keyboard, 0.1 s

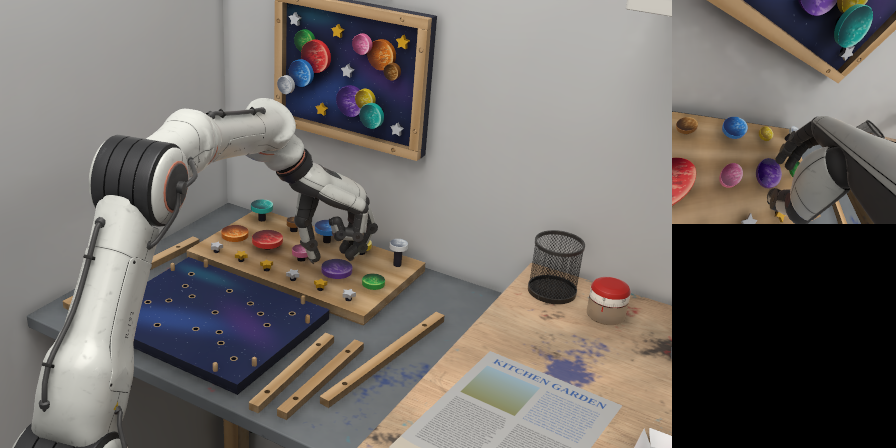R 19 809 1471, 1 100 -1, 93 0 37, 43, tips 21 34 177, 33 98 178, 9 99 178, -14 57 94, -30 55 84. Base. Camera 886, 2 46 89, 100 -3 0

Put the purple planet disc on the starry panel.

> z21
